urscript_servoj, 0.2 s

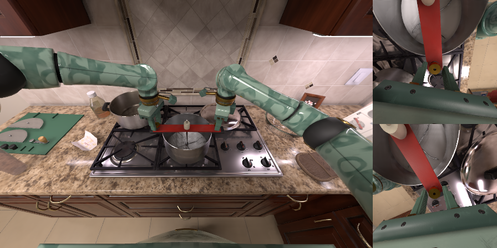R joints 74 26 -65 88 120 -131 -152, 497 -137 210, 0 1 -100, 97 -25 0, 38. L joints 110 24 -120 88 132 -82 152, 496 132 210, 0 0 -100, -95 31 0, 38. Torso joints 465. Base. Head 0 45. Camera 112 0 595, 71 0 -71, 0 -100 0
servoj([1.2840, 0.4597, -1.1422, 1.5394, 2.0941, -2.2894, -2.6466]) # right
rq_move(168) # right
servoj([1.9205, 0.4143, -2.0893, 1.5308, 2.2977, -1.4292, 2.6447]) # left
rq_move(167) # left
set_torso([0.465])
set_base([0.000, 0.000, 0.0000])
set_head([0.0013, 0.7845])

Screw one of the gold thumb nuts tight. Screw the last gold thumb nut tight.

servoj([1.2850, 0.4604, -1.1428, 1.5403, 2.0964, -2.2900, -2.6466]) # right
rq_move(252) # right
servoj([1.9200, 0.4130, -2.0889, 1.5268, 2.3002, -1.4311, 2.6442]) # left
rq_move(244) # left
set_base([0.000, 0.000, 0.0002])
